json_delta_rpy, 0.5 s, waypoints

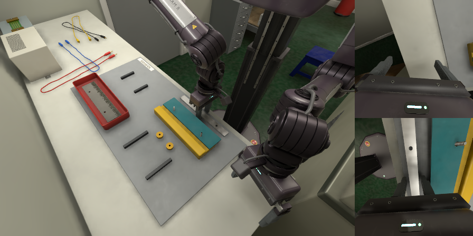R 354 -33 24, 0 0 -100, 99 -16 0, 37. L 549 235 110, 26 8 -96, -53 -82 -21, 110. Base. Camera 734 173 554, -44 -40 -80, -66 75 -1

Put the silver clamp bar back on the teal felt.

{"right": {"position": {"x": 0.0, "y": 0.0, "z": -2.0}, "rotation": {"roll": -0.1, "pitch": 0.2, "yaw": -0.1}, "grip": 0.00}, "left": {"position": {"x": 0.1, "y": -0.3, "z": -0.1}, "rotation": {"roll": 0.0, "pitch": 0.3, "yaw": 0.0}}, "base": {"forward": -0.2, "left": 0.1, "turn_left": 0.0}}
